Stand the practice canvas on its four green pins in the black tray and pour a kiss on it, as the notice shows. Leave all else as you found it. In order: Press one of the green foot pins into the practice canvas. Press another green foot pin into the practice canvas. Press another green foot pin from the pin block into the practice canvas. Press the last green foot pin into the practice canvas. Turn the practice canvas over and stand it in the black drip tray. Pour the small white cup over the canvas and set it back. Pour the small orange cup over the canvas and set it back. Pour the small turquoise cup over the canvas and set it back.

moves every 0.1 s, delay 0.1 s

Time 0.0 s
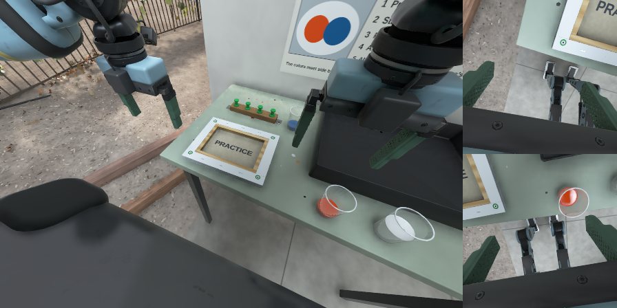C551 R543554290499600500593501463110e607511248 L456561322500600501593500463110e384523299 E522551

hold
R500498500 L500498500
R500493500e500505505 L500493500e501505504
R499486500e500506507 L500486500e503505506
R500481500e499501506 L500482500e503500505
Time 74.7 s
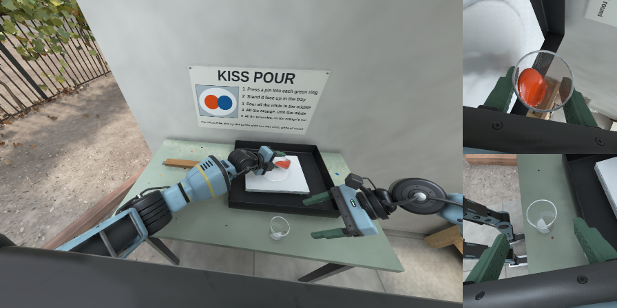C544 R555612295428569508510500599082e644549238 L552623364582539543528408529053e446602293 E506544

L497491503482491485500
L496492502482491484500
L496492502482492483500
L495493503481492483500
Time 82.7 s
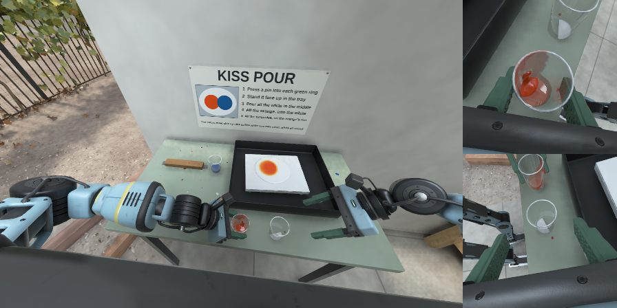C544 R555612295428569508510500599082e644549238 L510639300571570510514500401068e396584292 E506544

L500500500
hold
hold
hold
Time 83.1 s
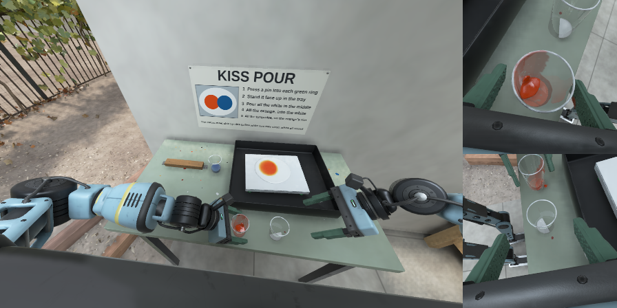C544 R555612295428569508510500599082e644549238 L510639300571570510514500401082e396584292 E506544

hold
hold
L491489499
L482476499500499500503
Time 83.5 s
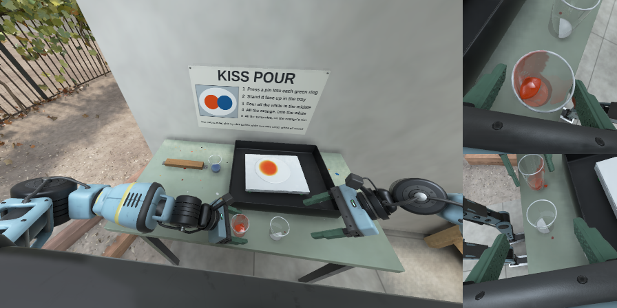C544 R555612295428569508510500599082e644549238 L507635300571570510514500401082e394582292 E506544

L476467505500497500500
L475465513500494500500
L476472531500489500500
L479483546500484500500
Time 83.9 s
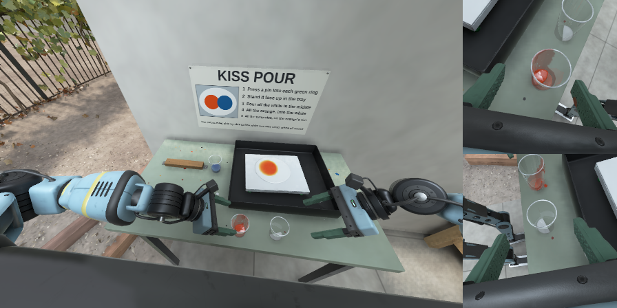C544 R555612295428569508510500599082e644549238 L497622310569570520527500404085e384572289 E506544

L480489553500482500500e493488497
L480491554500481500500
L479493555500481500500
L479497554500481500500
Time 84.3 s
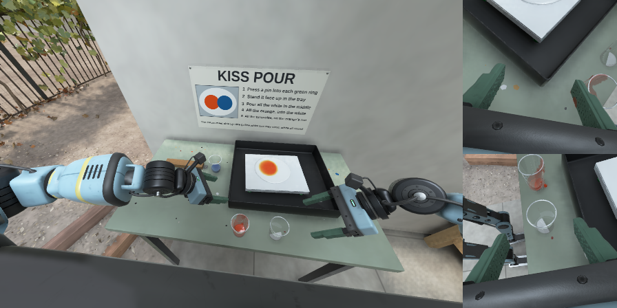C544 R555612295428569508510500599082e644549238 L489619331562570536550500413085e382569288 E506544

L479497555500481500500
L478500554500481500500
L478502553501481500500
L479506549501482500500
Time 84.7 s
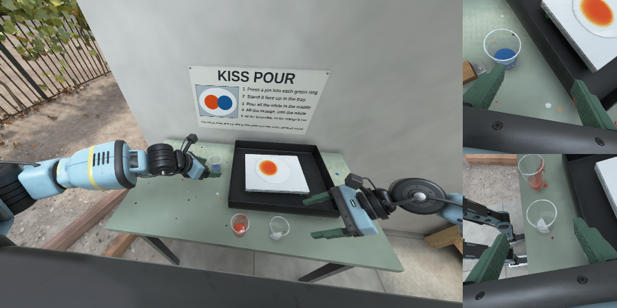C544 R555612295429569508510500599082e644549238 L479618355550569552573500432085e384570290 E506544

L486513534500487501500
L493518517500493501500
L498513505
hold
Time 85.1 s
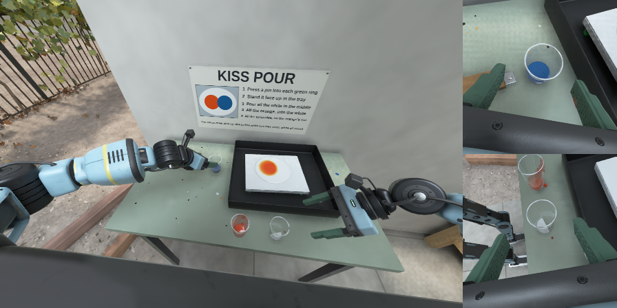C544 R555612295429570508510500599082e644549238 L474624364542570558581500441085e387573291 E506544

L500500500
hold
L501502501
L506508504
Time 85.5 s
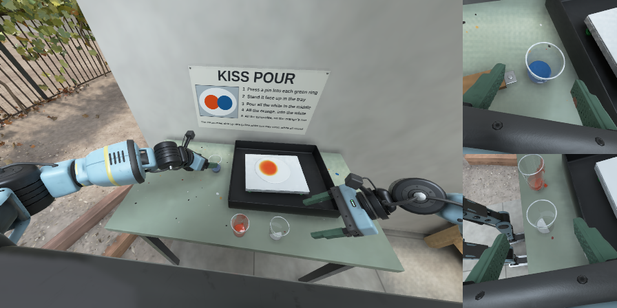C544 R555612295428569508510500599082e644549238 L475625365542570558581500441085e388573291 E506544

L512516509500500500497
L515523514
L515527516500500500497
L512523514
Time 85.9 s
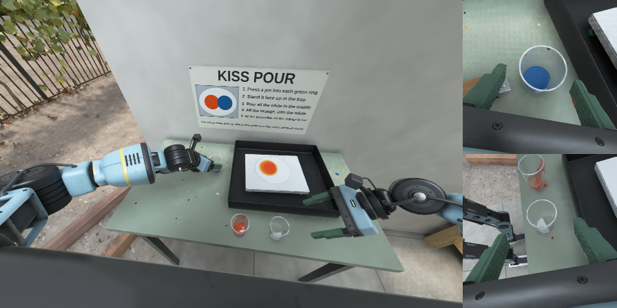C544 R555612295429570508510500599082e644549238 L481636371542570558581500441079e396578295 E506544

L508515511501500500497
L504507506
hold
L500500500
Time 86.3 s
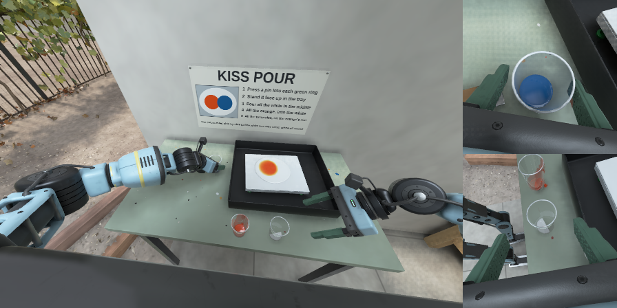C544 R555612295429569508510500599082e644549238 L483638373542569558581500441076e400581297 E506544

L500500500500500500497
hold
L500500500500500500497
hold
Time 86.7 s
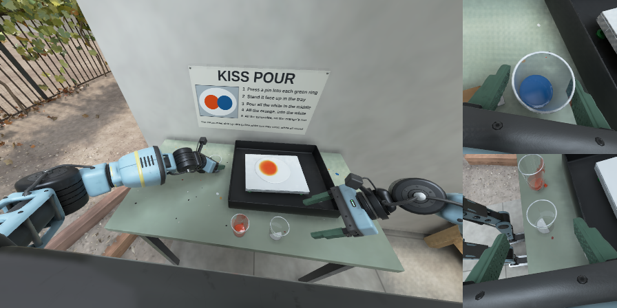C544 R555612295428569508510500599082e644549238 L483638373542569558581501441070e400581297 E506544

L500500500500500500497
hold
L500500500500500500497
hold
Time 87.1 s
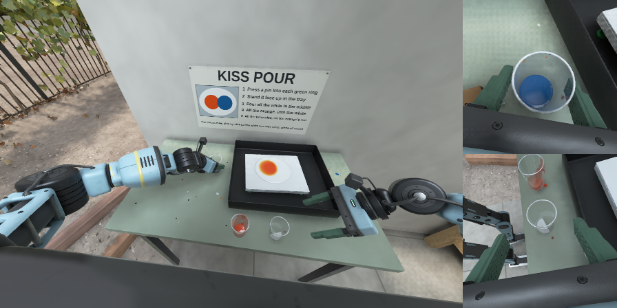C544 R555612295428569508510500599082e644549238 L483638373542569558581501441064e400581297 E506544

L500500500500500500497
hold
L500500500500500500497
hold
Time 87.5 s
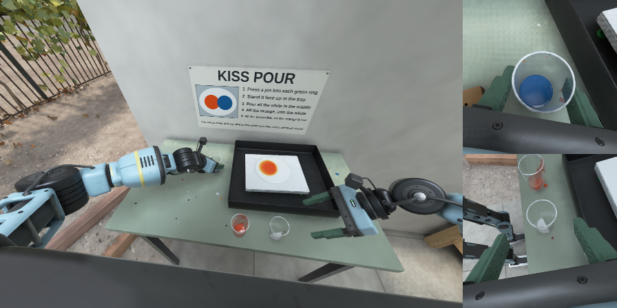C544 R555612295428569508510500599082e644549238 L483638373542569558581501441058e400581297 E506544

L500500500500500500497
hold
L500500500500500500497
hold
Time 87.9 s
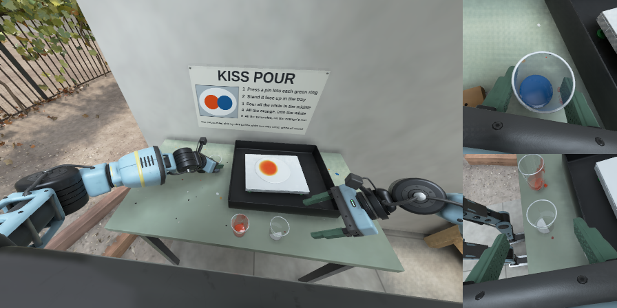C544 R555612295428569508510500599082e644549238 L483638373542569559581501441054e400581297 E506544

hold
hold
L500487500e497490503
L500473500
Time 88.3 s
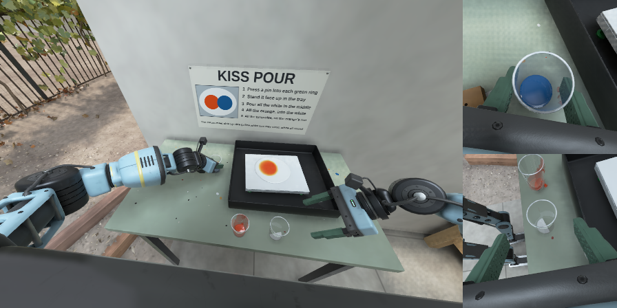C544 R555612295428569508510500599082e644549238 L483636373542569558581500441053e399579297 E506544

L502461500
L507457498499501499500
L520461496499504499500
L535472493499507499500
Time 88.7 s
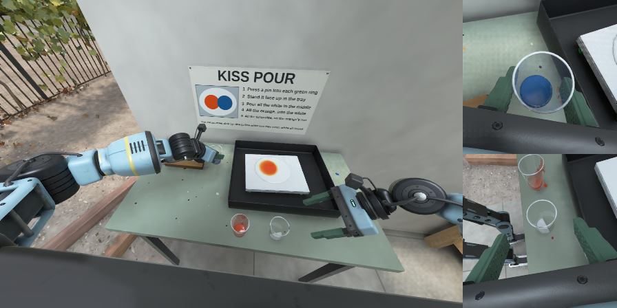C544 R555612295429569508510500599082e644549238 L487619373544569557580499439053e399570300 E506544

L546486492499509499500
L550496492499509499500
L551500491499509498500
L551499490499510498500
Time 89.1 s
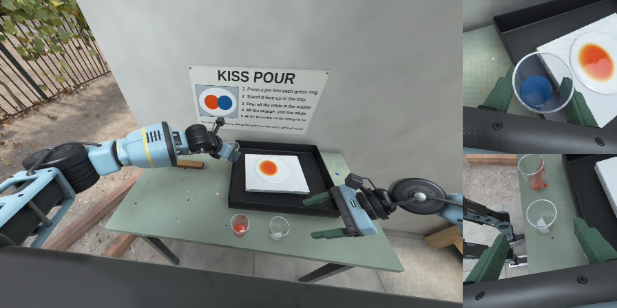C544 R555612295429570508510500599082e644549238 L508615369553569549570497429053e411570305 E506544

L551499490499510498500
L551500490499509498500
L551501490499508498500
L550501491498507497500
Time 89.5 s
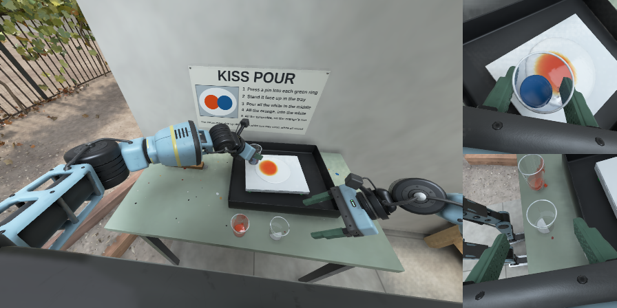C544 R555612295429570508510500599082e644549238 L531615365561568540560493420053e428570309 E506544

L549504491495502495500
L548507492493496492500
L544509493491491490500
L538510494491489490500
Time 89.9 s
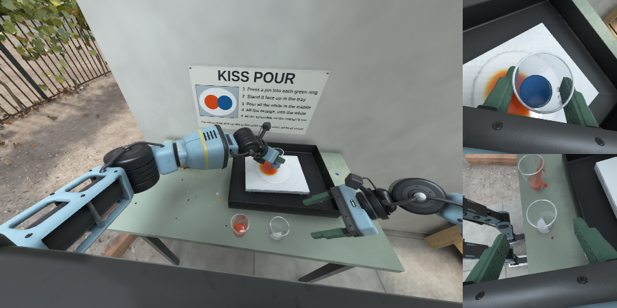C544 R555612295429570508510500599082e644549238 L552618361567565535561478424053e446575308 E506544

L528508496493491492500
L518505498495494495500
L508503499497497497500
L502501499499499499500
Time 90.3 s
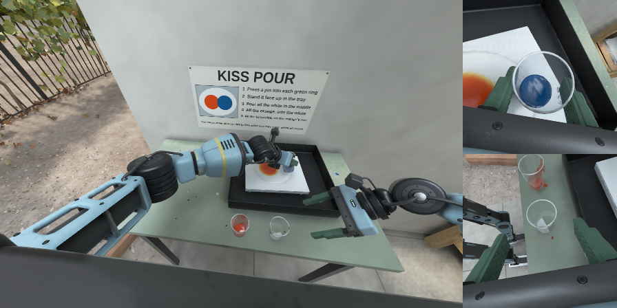C544 R555612295428569508510500599082e644549238 L561621360569562537566467432053e455578306 E506544

hold
hold
hold
hold
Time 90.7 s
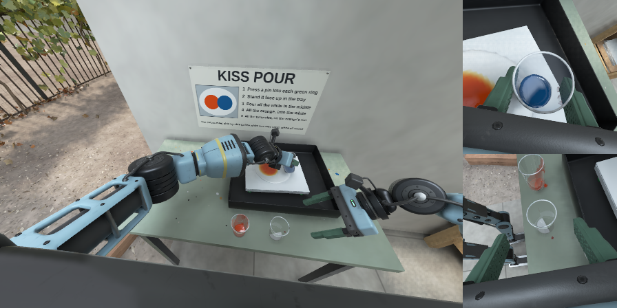C544 R555612295428569508510500599082e644549238 L561621360569562537566467432053e455578306 E506544

hold
hold
hold
L501500501496496496500
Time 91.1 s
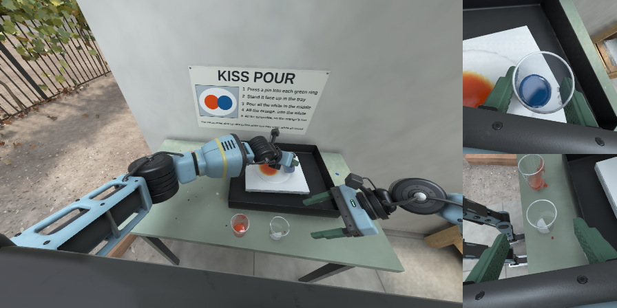C544 R555612295428569508510500599082e644549238 L561621360569562537566467432053e455578306 E506544

L502500501491491492500
L503500500487487488500
L503500500485485486500
L502502502483484484500
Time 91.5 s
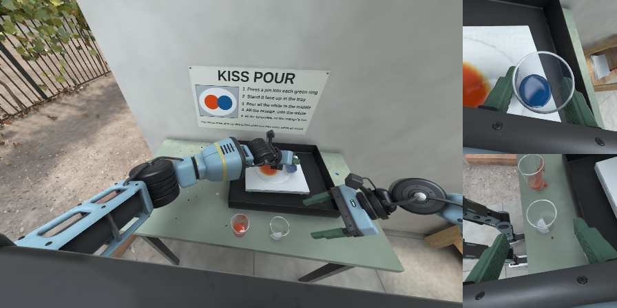C544 R555612295428569508510500599082e644549238 L562621360572557539569445453053e454583304 E506544

L502502502482484483500
L501504502481485483500
L501504503481486482500
L500504503481486483500
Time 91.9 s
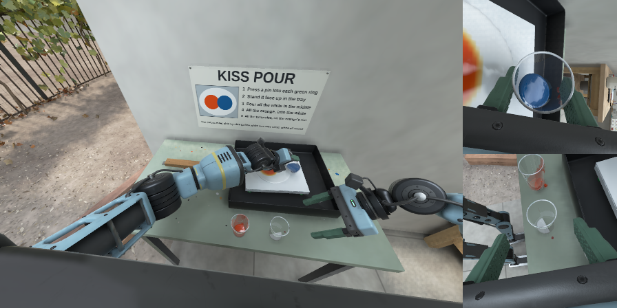C544 R555612295428569508510500599082e644549238 L563623362578547541555417492053e454592299 E506544

L499503502481487483500
L498501503482488484500
L498499503483489485500
L498495503483490485500
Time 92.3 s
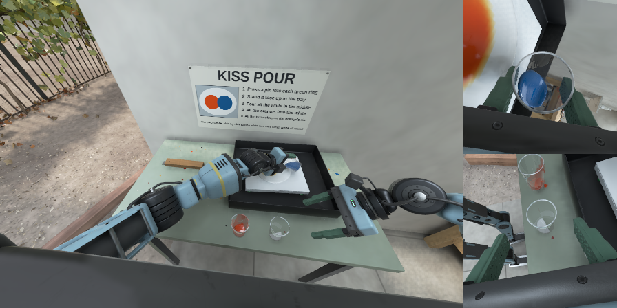C544 R555612295428569508510500599082e644549238 L562623363581541543535409521053e455598294 E506544

L497493503483491484500
L496491503483491484500
L496492503482492484500
L496492503481492484500
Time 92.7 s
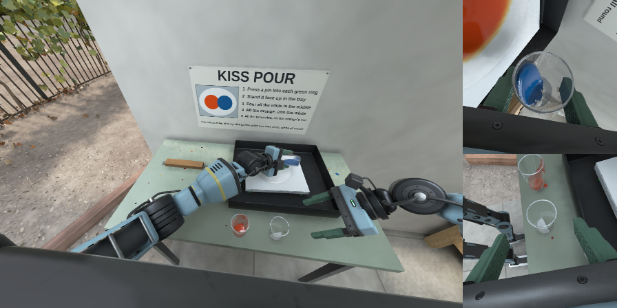C544 R555612295428569508510500599082e644549238 L560620364584532545507413549053e455603291 E506544

L495493503480492483500
L495496502480493483500
L495497502480493483500
L495499501480494483500e504511488
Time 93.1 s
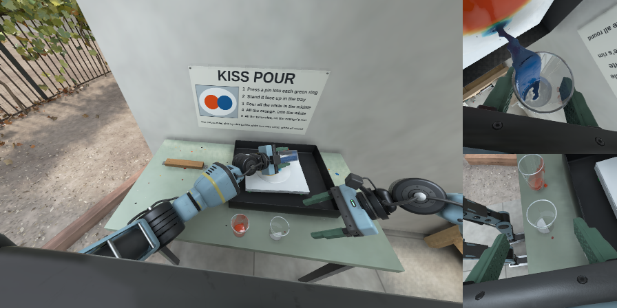C544 R555612295428569508510500599082e644549238 L558618365586524546480434572053e455607287 E506544

L495501501480494483500
L495503500482495484500
L497502500485496486500
L498502500491498492500
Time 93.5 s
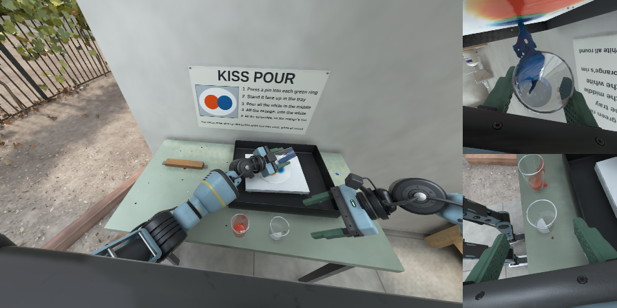C544 R555612295428569508510500599082e644549238 L556619365587515547461463584053e457611282 E506544

hold
hold
hold
hold
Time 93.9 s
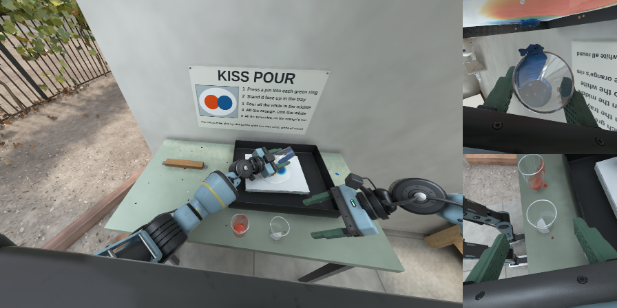C544 R555612295428569508510500599082e644549238 L556619365587515547460466585053e457611282 E506544

hold
hold
hold
hold
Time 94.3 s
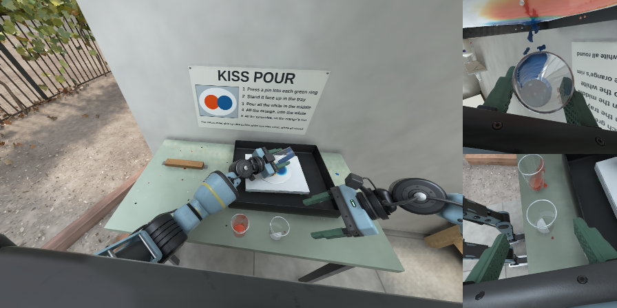C544 R555612295428569508510500599082e644549238 L556619365587515547460466585053e457611282 E506544

hold
hold
hold
hold
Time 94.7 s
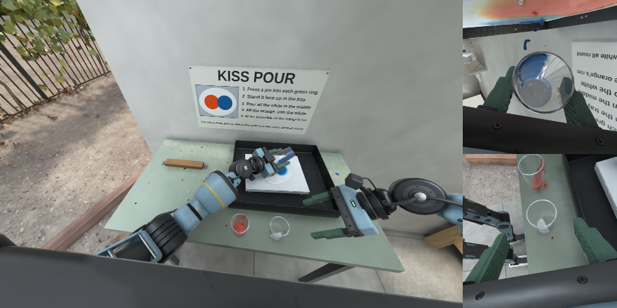C544 R555612295428569508510500599082e644549238 L556619365587515547460466585053e457611282 E506544

hold
hold
hold
hold
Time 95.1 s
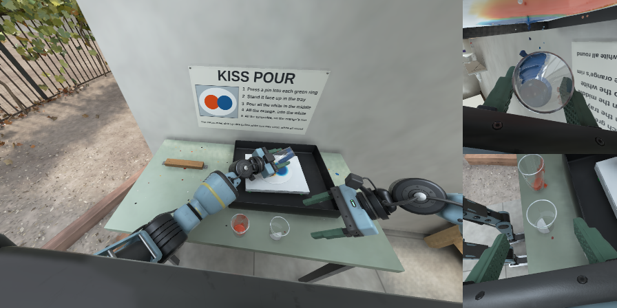C544 R555612295428569508510500599082e644549238 L556619365587515547460466585053e457611282 E506544

hold
hold
hold
hold
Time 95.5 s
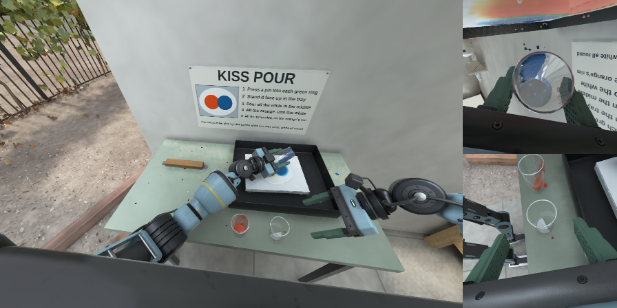C544 R555612295428569508510500599082e644549238 L556619365587515547460466585053e457611282 E506544

hold
hold
hold
hold
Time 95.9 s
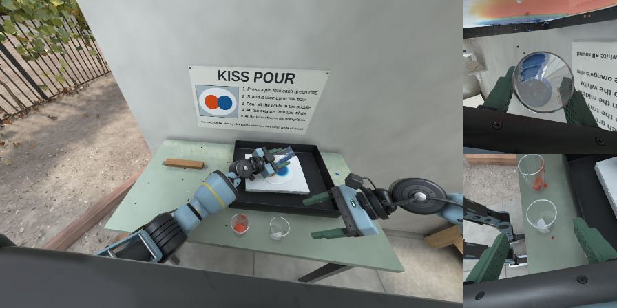C544 R555612295428569508510500599082e644549238 L556619365587515547460466585053e457611282 E506544

hold
hold
hold
hold
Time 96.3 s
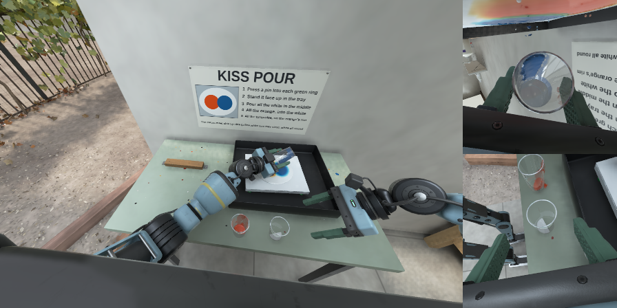C544 R555612295428569508510500599082e644549238 L556619365587515547460466585053e457611282 E506544

hold
hold
hold
hold
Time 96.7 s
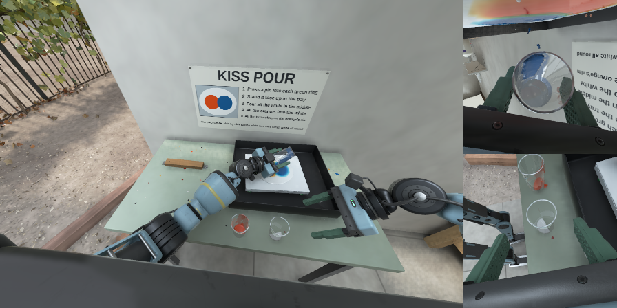C544 R555612295428569508510500599082e644549238 L556619365587515547460466585053e457611282 E506544

hold
hold
hold
hold
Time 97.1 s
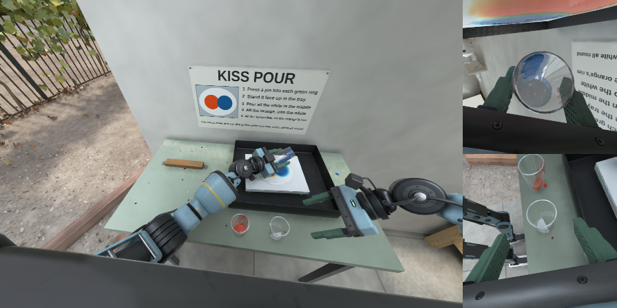C544 R555612295428569508510500599082e644549238 L556619365587515547460466585053e457611282 E506544

hold
L502499500506502506500
L503497500514503512500
L505497500521505518500
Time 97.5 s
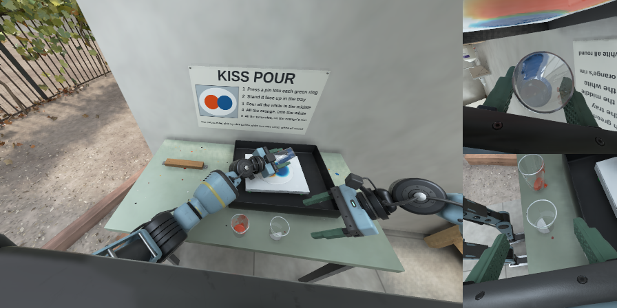C544 R555612295428569508510500599082e644549238 L557618365587518546466454582053e456610284 E506544

L507499498526507522500
L508501498530510525500
L508507497531512527500
L507512496532513527500
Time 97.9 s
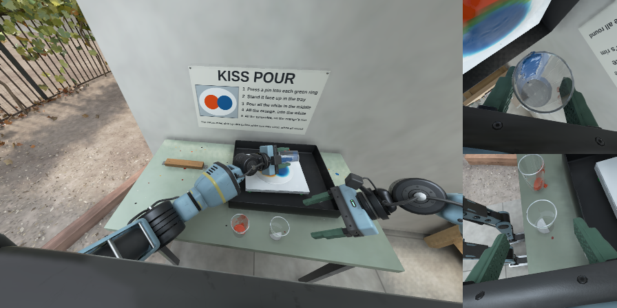C544 R555612295428569508510500599082e644549238 L560619364584531545501417555053e455604290 E506544

L507515494532515528500
L505511494532517528500
L504503495532519527500
L502498496530520527500
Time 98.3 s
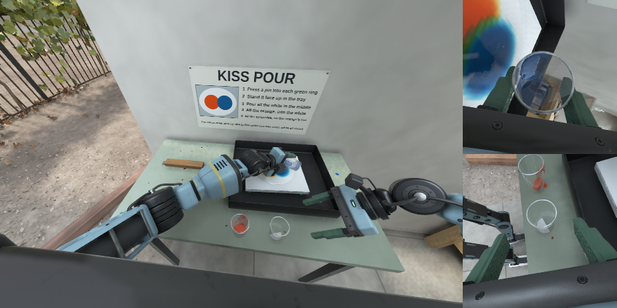C544 R555612295428569508510500599082e644549238 L563623362579544542547412504053e454595297 E506544

L500494496528521526500
L499494496526521524500e499475514
L498497497525521522500e501477511
L497499497522520520500
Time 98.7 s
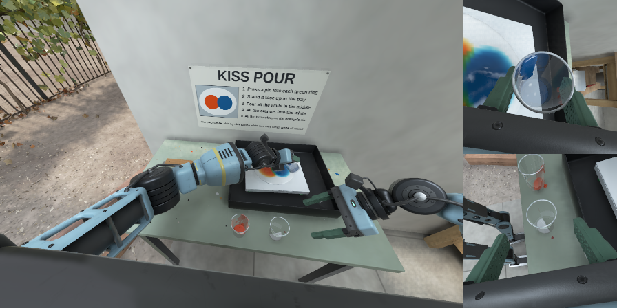C544 R555612295428569508510500599082e644549238 L562621360573556539568444453053e454584303 E506544

L495498499518517517500
L492499500512513512500
L487495502508509508500
L479492503509510508500
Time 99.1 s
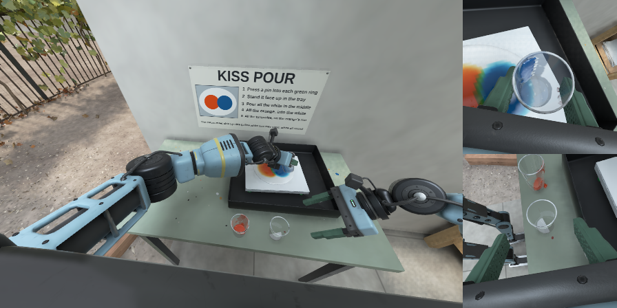C544 R555612295428569508510500599082e644549238 L558620361569563537565470430053e452577307 E506544

L472490504511512510500
L465490505511511511500
L458491507509508510500
L448495509506501507500
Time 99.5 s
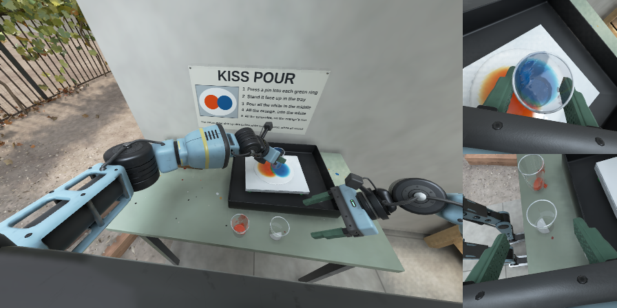C544 R555612295428569508510500599082e644549238 L543616363564567537556492418053e439570310 E506544

L441499511503494504500
L437500512501490503500
L437500511500488502500
L437500512500488501500
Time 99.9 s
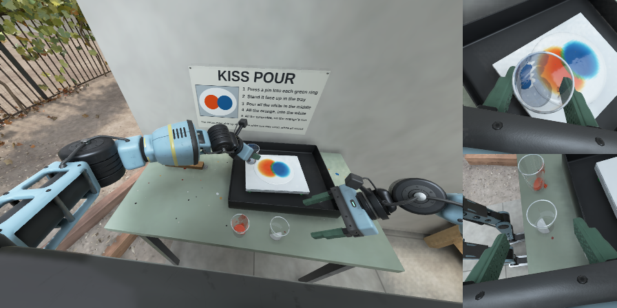C544 R555612295428569508510500599082e644549238 L516615368555569547567497426053e417568308 E506544

L438501512501488501500
L438503512501488501500
L442509510500489501500
L459525507500493501500
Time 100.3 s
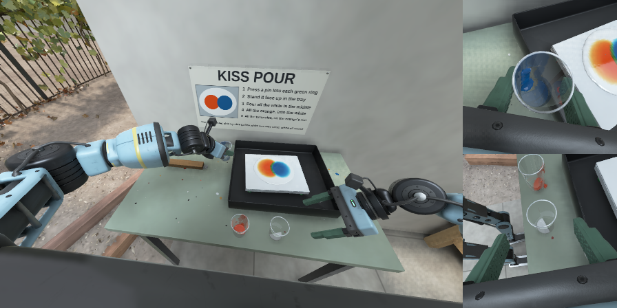C544 R555612295428569508510500599082e644549238 L489617372545569556579499439053e399568301 E506544

L478539504500496501500
L492541502
L499535501
L500526500
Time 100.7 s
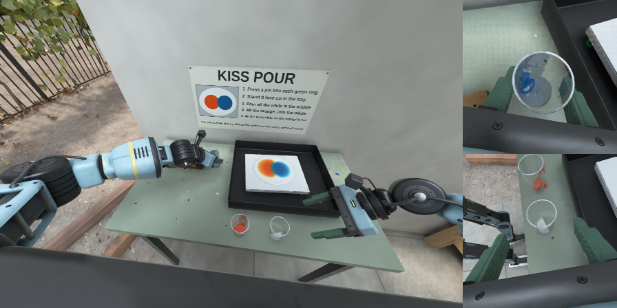C544 R555612295428569508510500599082e644549238 L483634373542570558581500441053e399576298 E506544

L500518500501500500529
L500509500
hold
L500500500
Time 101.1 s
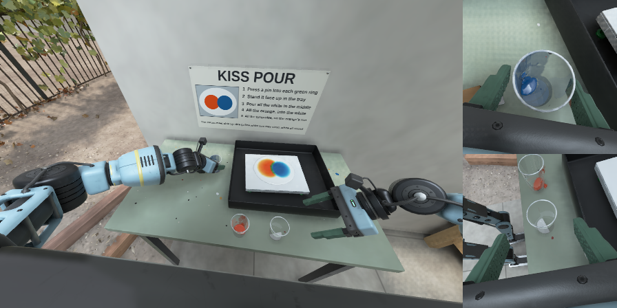C544 R555612295428569508510500599082e644549238 L483639373542569558581500441082e400579297 E506544

hold
hold
hold
hold
